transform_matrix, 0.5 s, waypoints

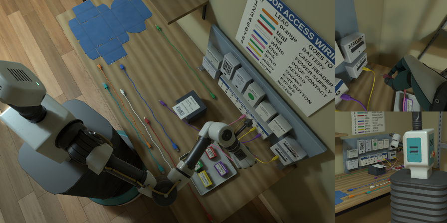R 408 -693 145, 35 -29 -89, -43 -89 12, 0, tips 20 35 124, 16 56 125, 6 45 62, -10 43 56, -22 42 51. Base. Camera 68 -573 1216, 26 25 -93, 61 -79 -5
matrix: 0.834 -0.430 0.347 0.408 -0.343 -0.895 -0.286 -0.693 0.433 0.119 -0.893 0.145; gripper: 0.000; thumb: 0.020 0.035 0.124; index: 0.016 0.056 0.125; middle: 0.006 0.045 0.062; ring: -0.010 0.043 0.056; little: -0.022 0.042 0.051
base: 0.000 0.000 0.000

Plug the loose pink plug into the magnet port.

matrix: 0.732 -0.366 0.575 0.459 -0.282 -0.931 -0.234 -0.773 0.620 0.009 -0.784 0.166; thumb: 0.021 0.062 0.112; index: 0.021 0.029 0.112; middle: 0.006 0.045 0.063; ring: -0.011 0.043 0.056; little: -0.021 0.041 0.051
base: 0.000 0.001 0.000
